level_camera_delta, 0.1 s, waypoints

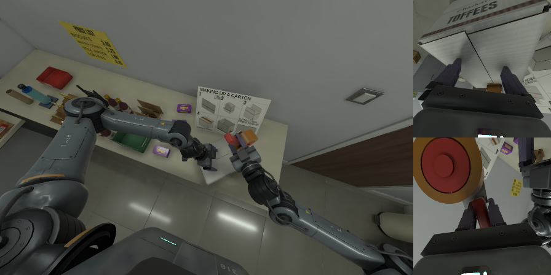R 109 515 192, -30 31 90, -86 32 -40, 30. L 38 691 147, 47 88 -3, 6 0 100, 90. Base. Camera 901, 0 93 36, 100 0 0

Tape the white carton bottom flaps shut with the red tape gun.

R446505473505500486471 L499505499500501501500 B501500500
